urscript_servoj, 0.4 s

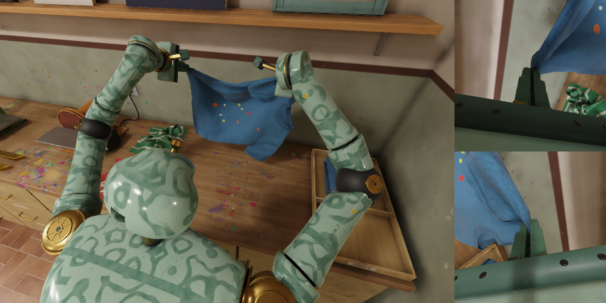R joints 128 32 -66 83 -145 99 -76, 662 -167 442, 86 15 -48, 49 -1 87, 4. L joints 121 28 -54 84 92 -112 -11, 656 174 445, 87 -10 -48, -49 -2 -87, 2. Torso joints 219. Base. Camera -14 -197 738, 69 23 -68, 30 -95 -1
servoj([2.2291, 0.5546, -1.1543, 1.4480, -2.5316, 1.7337, -1.3179]) # right
rq_move(247) # right
servoj([2.1119, 0.4939, -0.9385, 1.4671, 1.6141, -1.9558, -0.1890]) # left
rq_move(249) # left
set_torso([0.219])
set_base([0.000, 0.000, 0.0000])

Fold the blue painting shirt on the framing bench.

servoj([2.1817, 0.4530, -1.2011, 1.2519, -2.5329, 1.5499, -1.2544]) # right
rq_move(255) # right
servoj([2.0459, 0.4372, -0.9251, 1.2944, 1.4217, -1.7655, -0.3506]) # left
rq_move(255) # left
set_base([0.000, 0.000, 0.0002])
